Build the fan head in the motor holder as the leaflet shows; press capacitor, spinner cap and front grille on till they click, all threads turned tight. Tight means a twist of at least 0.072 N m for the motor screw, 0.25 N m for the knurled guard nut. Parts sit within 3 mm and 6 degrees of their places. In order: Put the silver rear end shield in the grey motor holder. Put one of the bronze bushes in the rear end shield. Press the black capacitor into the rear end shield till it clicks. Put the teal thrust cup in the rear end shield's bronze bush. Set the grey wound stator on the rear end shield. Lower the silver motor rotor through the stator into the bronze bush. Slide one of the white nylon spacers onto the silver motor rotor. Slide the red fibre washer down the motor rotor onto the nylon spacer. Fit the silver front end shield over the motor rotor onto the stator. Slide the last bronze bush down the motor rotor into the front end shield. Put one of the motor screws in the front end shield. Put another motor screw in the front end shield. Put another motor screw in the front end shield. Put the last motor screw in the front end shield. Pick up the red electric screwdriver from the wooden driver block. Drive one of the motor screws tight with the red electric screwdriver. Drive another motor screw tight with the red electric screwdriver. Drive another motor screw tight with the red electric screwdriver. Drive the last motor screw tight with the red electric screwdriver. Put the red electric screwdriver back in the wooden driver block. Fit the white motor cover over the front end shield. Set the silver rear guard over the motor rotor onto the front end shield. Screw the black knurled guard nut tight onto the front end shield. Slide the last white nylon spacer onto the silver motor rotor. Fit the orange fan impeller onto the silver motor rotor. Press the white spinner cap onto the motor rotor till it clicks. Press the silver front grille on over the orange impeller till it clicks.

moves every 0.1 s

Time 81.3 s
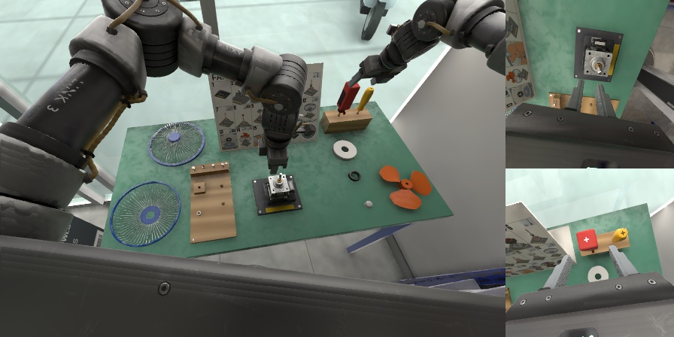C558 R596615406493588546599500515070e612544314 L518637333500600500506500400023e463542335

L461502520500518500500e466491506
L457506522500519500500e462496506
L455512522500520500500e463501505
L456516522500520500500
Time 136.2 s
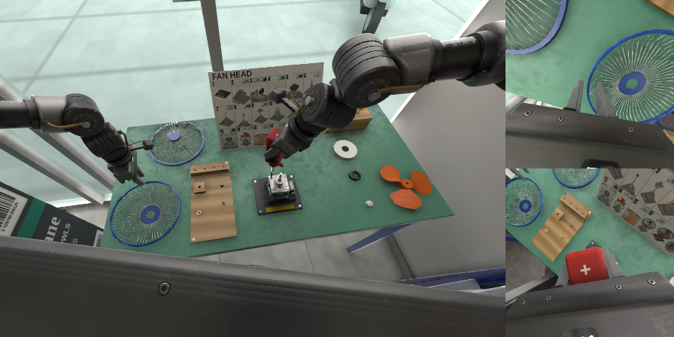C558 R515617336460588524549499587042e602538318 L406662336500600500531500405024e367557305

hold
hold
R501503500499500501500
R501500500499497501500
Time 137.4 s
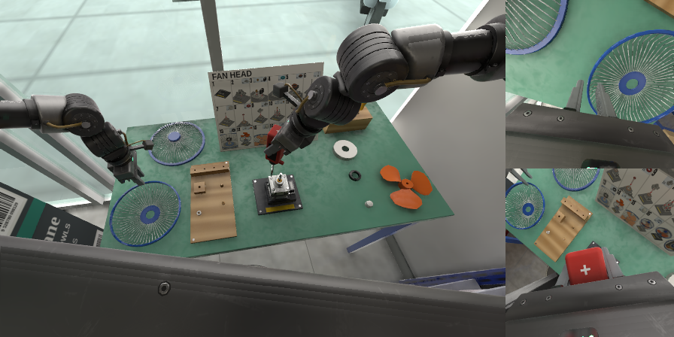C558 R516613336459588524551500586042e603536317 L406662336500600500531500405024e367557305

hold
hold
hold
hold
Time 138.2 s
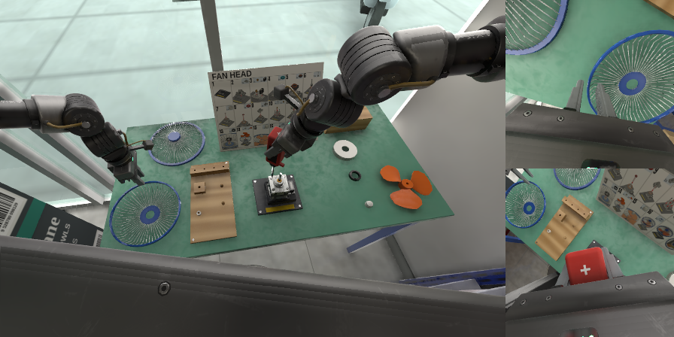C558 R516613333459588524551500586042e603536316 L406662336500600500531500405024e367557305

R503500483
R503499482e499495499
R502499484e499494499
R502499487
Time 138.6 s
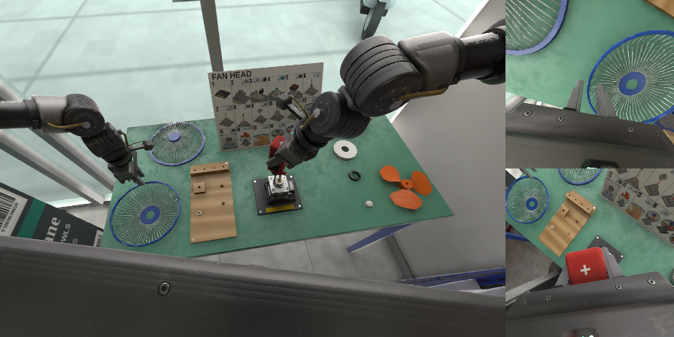C558 R517614327459588524551500586042e603534316 L406662336500600500531500405024e367557305

R501500492
R501500496
R500501498
R500502499
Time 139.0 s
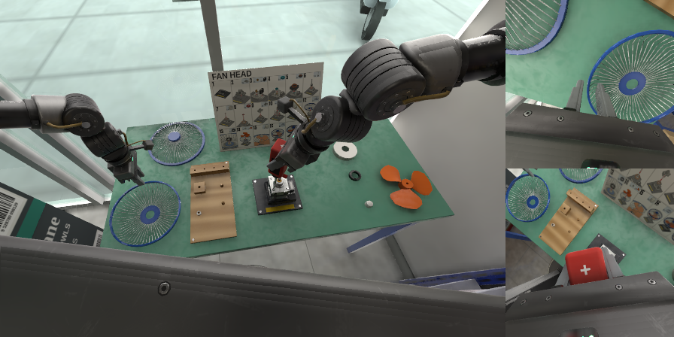C558 R517614325459588524551500586042e604534316 L406662336500600500531500405024e367557305

R500502499
R500503500
R501504500
R501506500
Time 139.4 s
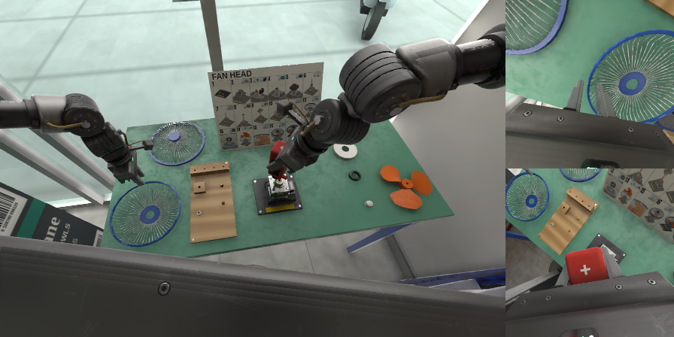C558 R517616325459588524551500586042e604536316 L406662336500600500531500405024e367557305

R500507499
R500509499
R500509500
hold
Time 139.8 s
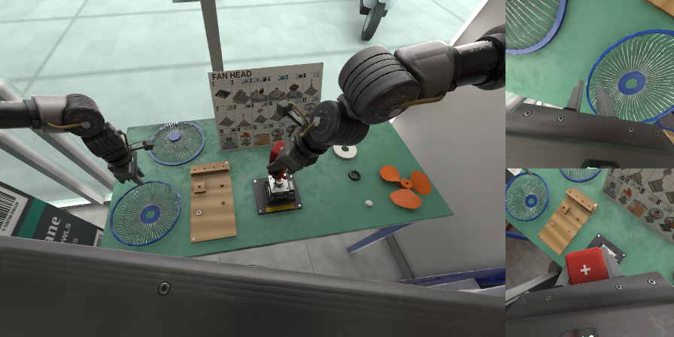C558 R517616326460588525551500586042e603536317 L406662337500600500531500405024e367557306

hold
hold
hold
hold
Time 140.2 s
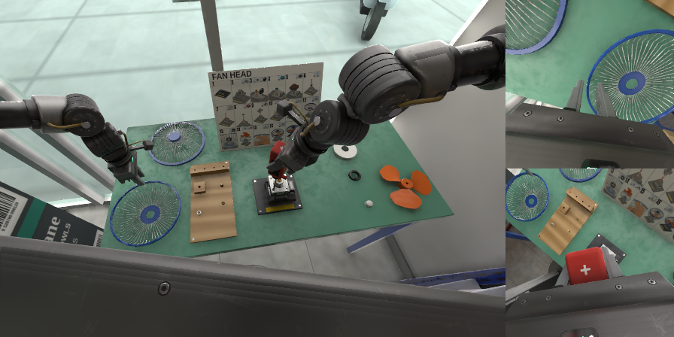C558 R517616325459588524551500586042e604536317 L406662336500600500531500405024e367557306

hold
hold
hold
hold
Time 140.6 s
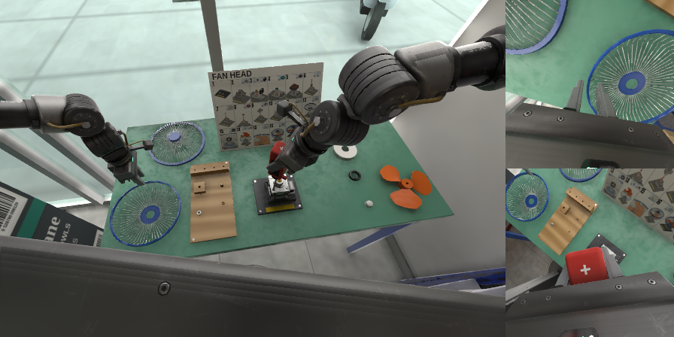C558 R517616325459588524551500586042e604537317 L406662336500600500531500405024e367557305

hold
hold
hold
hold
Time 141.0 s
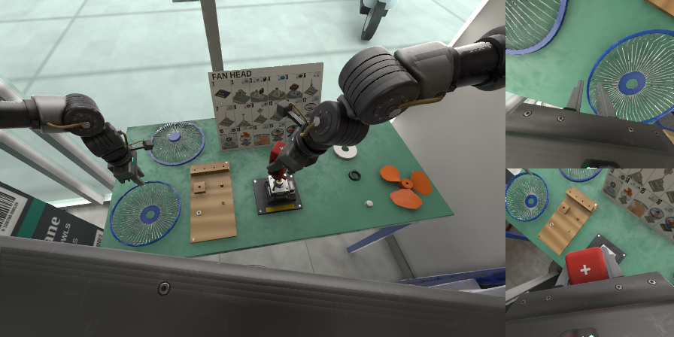C558 R517616325459588524551500586042e604537317 L406662336500600500531500405024e367557305

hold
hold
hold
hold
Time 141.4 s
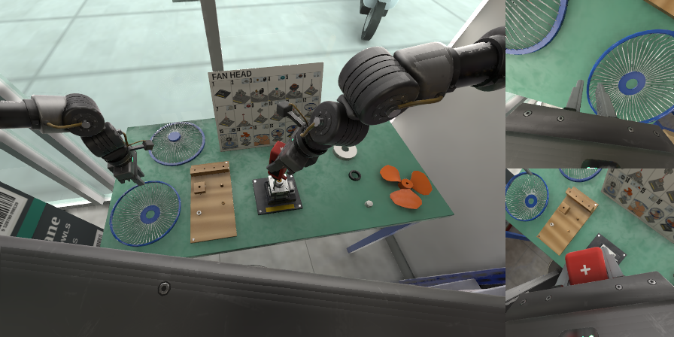C558 R517616325459588524551500586042e604537317 L406662336500600500531500405024e367557305

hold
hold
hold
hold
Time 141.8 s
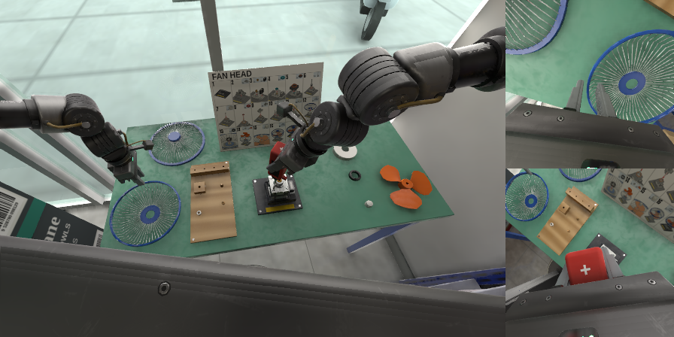C558 R517617325459588524551500586042e604537317 L406662336500600500531500405024e367557305

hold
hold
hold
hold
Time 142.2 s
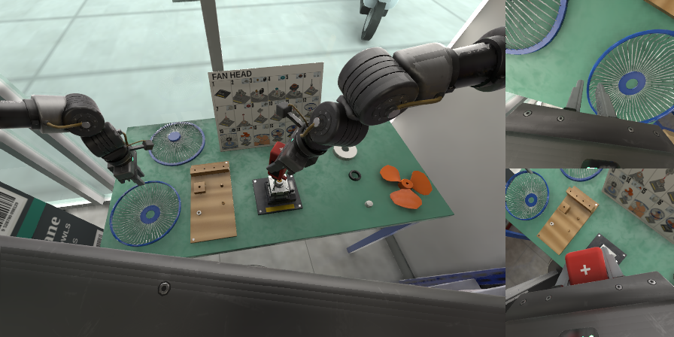C558 R517617325459588524550499587042e604537317 L406662336500600500531500405024e367557305

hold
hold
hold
R501503500499500500500
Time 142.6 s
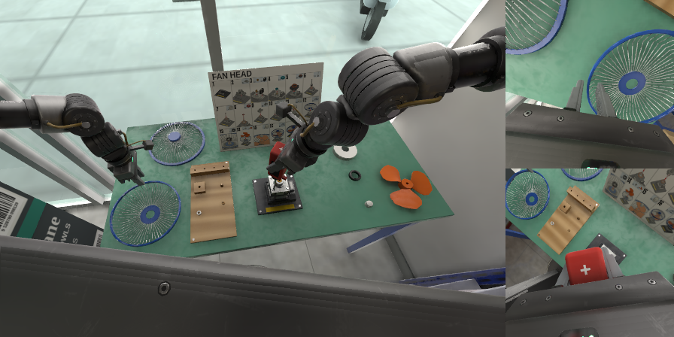C558 R517617325459588524549500587042e604537317 L406662336500600500531500405024e367557305

R501501500499497500500
R501498500499496500500
R501495499
R501491499500503500500
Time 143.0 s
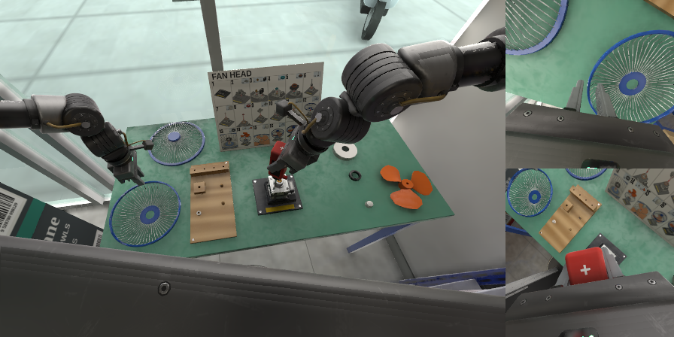C558 R517616325458588521546501589042e605537316 L406662336500600500531500405024e367557305

R500489500501506500500
R499492500501505500500
R500497500
hold
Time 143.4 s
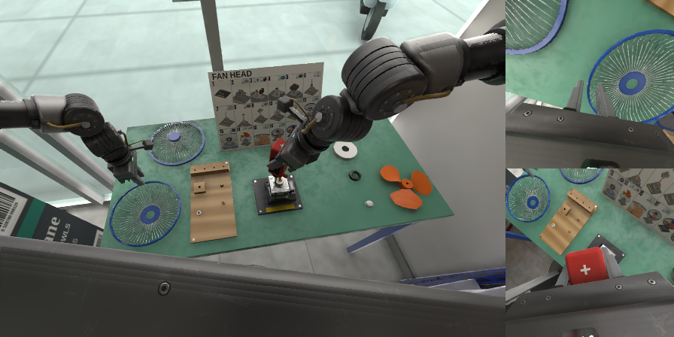C558 R517613325460588524551500586042e604534316 L406662336500600500531500405024e368557305

hold
hold
hold
hold
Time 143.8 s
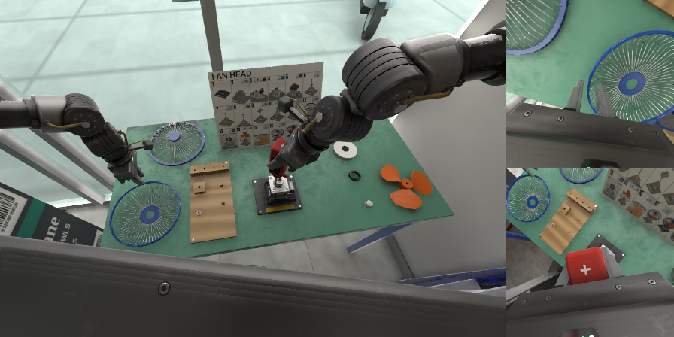C558 R517613325459588524551500586042e604534316 L406662336500600500531500405024e367557305

R502499500
R505499500
R509499500
R513499501
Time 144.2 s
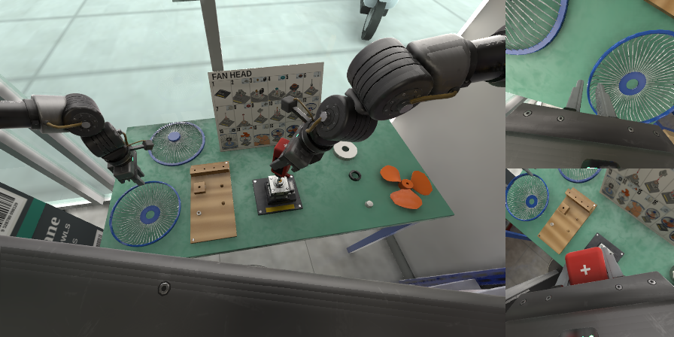C558 R520613325459588524551500586042e606535315 L406662336500600500531500405024e367557305

R516499501
R518499502
R516499502e514499492
R513499501e511498493
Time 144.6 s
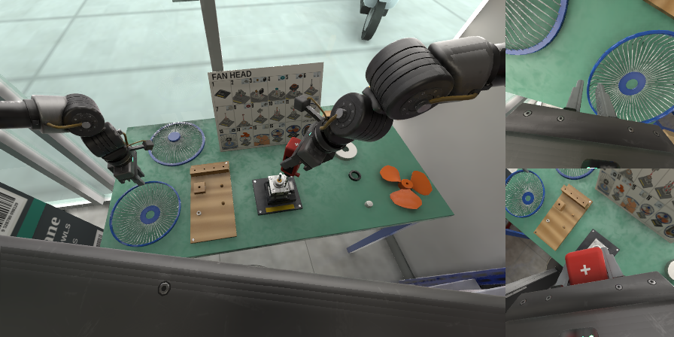C558 R526614326460588524551500586042e613536312 L406662336500600500531500405024e367557305

R508500500e508499495
R504501500
hold
R501501500
